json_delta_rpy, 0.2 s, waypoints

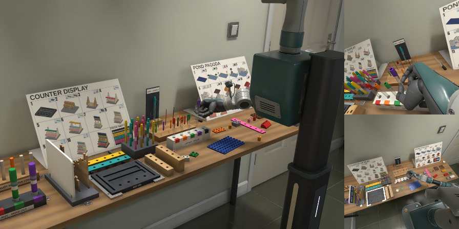R 489 -10 125, 16 83 -53, 98 -18 1, 1, tips 17 34 106, 19 56 108, 7 44 64, -10 43 57, -21 42 52. Base. Camera -709 1152 785, 71 -60 -37, -64 -77 4

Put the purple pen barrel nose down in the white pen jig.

{"arm": {"position": {"x": 0.7, "y": 2.3, "z": -17.4}, "rotation": {"roll": -0.6, "pitch": -0.3, "yaw": 0.0}, "grip": 0.00, "thumb": {"thumb_x": 0.2, "thumb_y": 3.3, "thumb_z": -1.3}, "index": {"index_x": 1.0, "index_y": -3.1, "index_z": -1.7}, "middle": {"middle_x": 0.0, "middle_y": 0.0, "middle_z": 0.2}, "ring": {"ring_x": -0.1, "ring_y": 0.0, "ring_z": -0.1}, "little": {"little_x": 0.4, "little_y": 0.0, "little_z": 0.1}}, "base": {"forward": -0.1, "left": -0.7, "turn_left": 0.0}}
